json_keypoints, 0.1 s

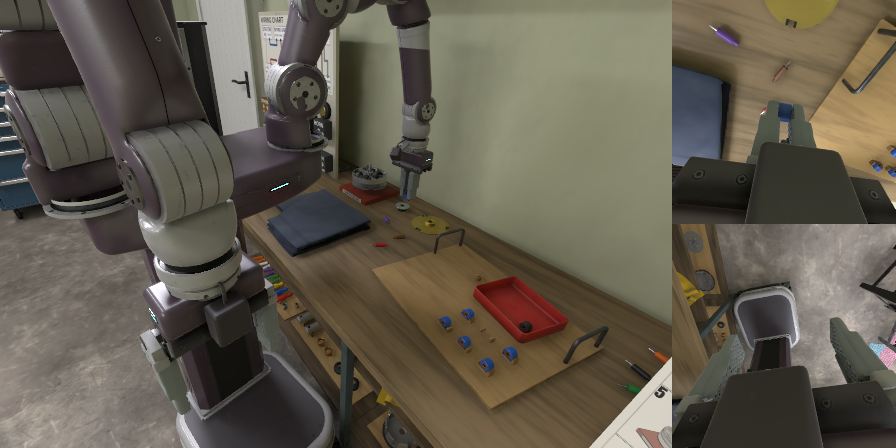R 376 -170 236, 0 0 -100, 0 -100 0, 94. L 165 479 153, 1 -1 -100, 100 -9 1, 14. Base. Camera 627 -252 555, -61 60 -51, 70 72 1
{"right": {"points": [376.6, -170.2, 355.7, 376.3, -113.2, 235.7, 376.3, -227.2, 235.7]}, "left": {"points": [164.7, 480.3, 273.2, 182.1, 477.9, 153.3, 148.5, 480.9, 153.1]}, "base": [0.0, 0.0, 0.000]}

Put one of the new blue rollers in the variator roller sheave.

{"right": {"points": [376.5, -170.1, 355.7, 376.3, -113.1, 235.7, 376.3, -227.1, 235.7]}, "left": {"points": [125.4, 503.0, 273.2, 135.0, 503.0, 153.2, 115.1, 501.3, 153.3]}, "base": [0.0, 0.1, 0.000]}
